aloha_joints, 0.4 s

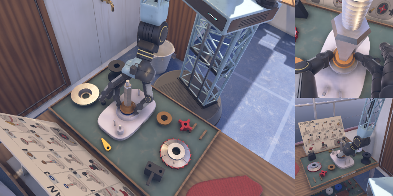R joints -13 42 11 131 -8 -33 80, 632 299 69, 53 41 -75, 61 -79 0, 50, tips 0 -38 176, 30 95 176, 0 36 178, -30 95 177. Torso joints 585. Camera 820 709 699, -34 -51 -79, -88 47 7
[-0.234, 0.742, 0.199, 2.288, -0.148, -0.582, 1.394, 0.33, 0.000, -0.038, 0.176, 0.030, 0.095, 0.176, 0.000, 0.036, 0.178, -0.030, 0.095, 0.177, 0.585]

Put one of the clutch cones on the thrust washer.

[-0.234, 0.717, 0.195, 2.306, -0.157, -0.578, 1.406, 0.35, 0.000, -0.040, 0.176, 0.030, 0.096, 0.176, 0.000, 0.037, 0.178, -0.030, 0.095, 0.176, 0.584]
